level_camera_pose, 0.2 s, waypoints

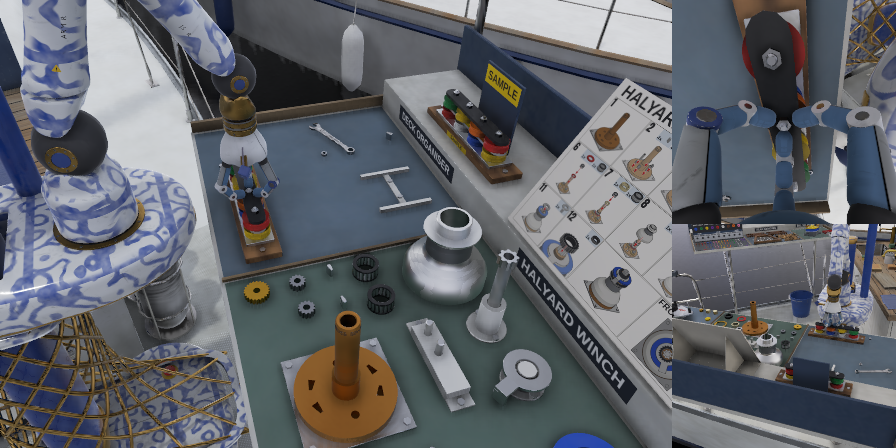R -168 644 825, 0 100 0, -94 0 35, 20, tips 0 -18 132, 16 9 132, -15 9 133. Base. Camera 1577, 1 66 75, 100 -1 0
R458661456500600500406500535020t500500500i500500500m500500500 B500500500

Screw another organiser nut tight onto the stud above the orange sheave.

R458661456500600500407500536019
